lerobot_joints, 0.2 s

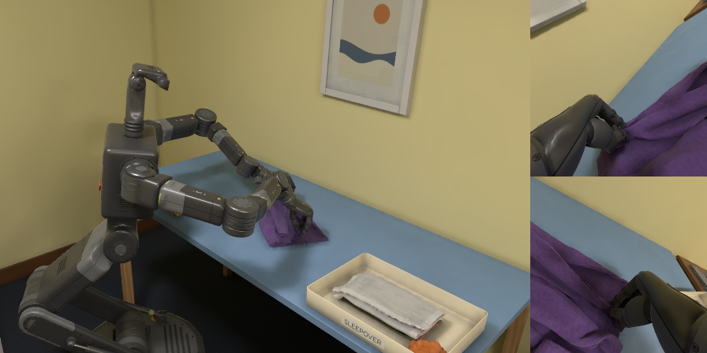R joints 87 35 -87 94 48 -71 68, 603 -133 824, 0 0 -100, 100 -5 0, 0, tips 14 37 125, 21 51 126, 2 49 126, -12 47 122, -28 49 109. L joints 97 35 -112 100 17 -57 98, 637 126 827, 41 -2 -91, -91 4 -41, 0, tips 15 -39 125, 22 -53 126, 5 -52 126, -12 -47 122, -28 -49 109. Torso joints 209. Base. Camera 61 -1656 1721, 24 89 -40, 97 -24 3
{"right_j1.pos": 87.4, "right_j2.pos": 34.6, "right_j3.pos": -87.2, "right_j4.pos": 93.6, "right_j5.pos": 47.8, "right_j6.pos": -71.4, "right_j7.pos": 68.1, "right_grip.pos": 0, "right_thumb_x.pos": 14.1, "right_thumb_y.pos": 36.9, "right_thumb_z.pos": 124.9, "right_index_x.pos": 21.5, "right_index_y.pos": 51.2, "right_index_z.pos": 125.9, "right_middle_x.pos": 2.1, "right_middle_y.pos": 49.4, "right_middle_z.pos": 125.7, "right_ring_x.pos": -12.1, "right_ring_y.pos": 47.2, "right_ring_z.pos": 121.9, "right_little_x.pos": -28.0, "right_little_y.pos": 49.3, "right_little_z.pos": 109.4, "left_j1.pos": 97.2, "left_j2.pos": 35.0, "left_j3.pos": -111.7, "left_j4.pos": 99.7, "left_j5.pos": 17.3, "left_j6.pos": -56.7, "left_j7.pos": 97.7, "left_grip.pos": 0, "left_thumb_x.pos": 14.7, "left_thumb_y.pos": -39.0, "left_thumb_z.pos": 124.9, "left_index_x.pos": 21.7, "left_index_y.pos": -53.2, "left_index_z.pos": 126.5, "left_middle_x.pos": 4.6, "left_middle_y.pos": -52.2, "left_middle_z.pos": 125.5, "left_ring_x.pos": -12.2, "left_ring_y.pos": -46.9, "left_ring_z.pos": 121.9, "left_little_x.pos": -27.8, "left_little_y.pos": -48.6, "left_little_z.pos": 109.3, "t1.pos": 208.8, "forward.pos": 0.0, "left.pos": 0.0, "turn_left.pos": 0.0}

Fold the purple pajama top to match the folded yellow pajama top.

{"right_j1.pos": 86.9, "right_j2.pos": 34.8, "right_j3.pos": -87.4, "right_j4.pos": 94.3, "right_j5.pos": 47.1, "right_j6.pos": -71.4, "right_j7.pos": 68.8, "right_grip.pos": 0, "right_thumb_x.pos": 18.8, "right_thumb_y.pos": 70.0, "right_thumb_z.pos": 109.1, "right_index_x.pos": 18.9, "right_index_y.pos": 31.3, "right_index_z.pos": 117.0, "right_middle_x.pos": 4.7, "right_middle_y.pos": 40.1, "right_middle_z.pos": 120.3, "right_ring_x.pos": -12.1, "right_ring_y.pos": 47.8, "right_ring_z.pos": 121.9, "right_little_x.pos": -27.9, "right_little_y.pos": 50.0, "right_little_z.pos": 109.4, "left_j1.pos": 97.2, "left_j2.pos": 35.0, "left_j3.pos": -111.7, "left_j4.pos": 99.7, "left_j5.pos": 17.3, "left_j6.pos": -56.7, "left_j7.pos": 97.7, "left_grip.pos": 0, "left_thumb_x.pos": 18.6, "left_thumb_y.pos": -72.7, "left_thumb_z.pos": 108.4, "left_index_x.pos": 19.0, "left_index_y.pos": -31.9, "left_index_z.pos": 117.1, "left_middle_x.pos": 4.9, "left_middle_y.pos": -42.8, "left_middle_z.pos": 120.3, "left_ring_x.pos": -12.2, "left_ring_y.pos": -46.8, "left_ring_z.pos": 121.9, "left_little_x.pos": -27.7, "left_little_y.pos": -48.5, "left_little_z.pos": 109.3, "t1.pos": 208.8, "forward.pos": 0.1, "left.pos": 0.0, "turn_left.pos": 0.0}
